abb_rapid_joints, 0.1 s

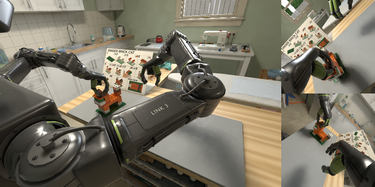R joints 95 33 -77 68 119 -84 -53, 538 -122 196, -1 1 -100, -3 100 1, 46, tips 15 16 124, 24 77 126, 6 77 125, -10 40 66, -22 39 59. L joints 101 44 -88 134 63 -84 81, 409 98 149, 5 -1 -100, -98 18 -5, 25, tips 15 -27 124, 24 -67 125, 7 -68 125, -10 -43 56, -22 -42 51. Torso joints 374. Base. Camera 0 -407 490, 72 47 -51, 52 -86 -6
T_ROB_R: MoveAbsJ [94.7,32.9,-76.5,68.4,118.5,-84.4,-53.2], vmax, fine, tool0;
T_ROB_R: g_MoveTo 46.0;
T_ROB_R: Set_thumb [14.9,16.2,124.2];
T_ROB_R: Set_index [23.8,76.9,125.6];
T_ROB_R: Set_middle [5.7,77.5,125.5];
T_ROB_R: Set_ring [-9.8,40.0,66.0];
T_ROB_R: Set_little [-21.7,39.0,59.5];
T_ROB_L: MoveAbsJ [100.9,44.2,-88.1,133.6,63.0,-84.5,81.0], vmax, fine, tool0;
T_ROB_L: g_MoveTo 25.2;
T_ROB_L: Set_thumb [15.3,-27.4,124.0];
T_ROB_L: Set_index [24.3,-67.0,125.4];
T_ROB_L: Set_middle [6.6,-68.0,124.8];
T_ROB_L: Set_ring [-10.0,-43.1,55.9];
T_ROB_L: Set_little [-21.9,-41.6,51.0];
Set_torso [374.0];
Set_base [0.0,0.0,0.0];

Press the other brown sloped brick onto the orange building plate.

T_ROB_R: MoveAbsJ [94.7,32.8,-76.5,68.3,118.5,-84.4,-53.3], vmax, fine, tool0;
T_ROB_R: Set_thumb [14.9,15.5,123.7];
T_ROB_R: Set_index [23.8,77.0,125.6];
T_ROB_R: Set_ring [-9.9,40.1,65.2];
T_ROB_R: Set_little [-21.4,39.2,59.1];
T_ROB_L: MoveAbsJ [100.7,44.3,-88.3,133.6,62.8,-84.3,80.9], vmax, fine, tool0;
T_ROB_L: g_MoveTo 10.6;
T_ROB_L: Set_thumb [19.8,-63.7,107.7];
T_ROB_L: Set_index [21.3,-46.3,118.3];
T_ROB_L: Set_middle [5.5,-49.1,116.8];
T_ROB_L: Set_ring [-10.1,-43.3,55.7];
T_ROB_L: Set_little [-21.4,-41.8,51.7];
Set_base [0.0,0.1,0.0];
